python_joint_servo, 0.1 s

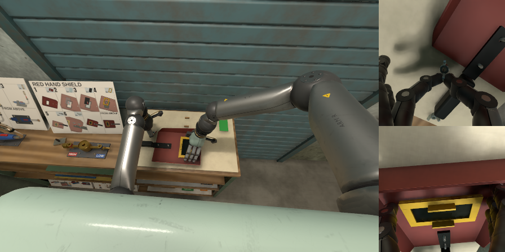R joints 82 11 -126 88 -37 0 -15, 460 24 34, -4 29 -96, -100 -1 4, 126, tips 0 -76 145, 23 75 146, 0 74 147, -23 75 147. L joints 8 -1 2 98 6 -104 21, 515 245 67, 3 -4 -100, -88 -48 -1, 0, tips 0 11 145, 23 -80 145, 0 -4 146, -23 -85 143. Torso joints 908. Base. Head 4 57. Camera 124 5 770, 54 4 -84, 8 -100 0
right.servo_j([1.433, 0.199, -2.198, 1.537, -0.639, -0.005, -0.253])
right.gripper.move(0.126)
right.move_thumb(0.000, -0.076, 0.145)
right.move_index(0.023, 0.075, 0.146)
right.move_middle(0.000, 0.074, 0.147)
right.move_ring(-0.023, 0.075, 0.147)
left.servo_j([0.144, -0.009, 0.034, 1.704, 0.110, -1.814, 0.361])
left.gripper.move(0.000)
left.move_thumb(0.000, 0.011, 0.145)
left.move_index(0.023, -0.080, 0.145)
left.move_middle(0.000, -0.004, 0.146)
left.move_ring(-0.023, -0.085, 0.143)
torso.move(0.908)
base.move(0.000, 0.000, 0.000)
head.move(0.076, 1.001)

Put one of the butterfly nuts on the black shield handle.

right.servo_j([1.431, 0.198, -2.198, 1.534, -0.639, -0.004, -0.252])
right.move_thumb(0.000, -0.075, 0.145)
right.move_index(0.023, 0.074, 0.147)
right.move_middle(0.000, 0.073, 0.147)
right.move_ring(-0.023, 0.074, 0.147)
left.servo_j([0.097, -0.055, 0.084, 1.770, 0.018, -1.833, 0.167])
left.move_thumb(0.000, -0.002, 0.139)
left.move_index(0.023, -0.079, 0.145)
left.move_middle(0.000, 0.015, 0.137)
left.move_ring(-0.023, -0.089, 0.140)
head.move(0.073, 1.001)
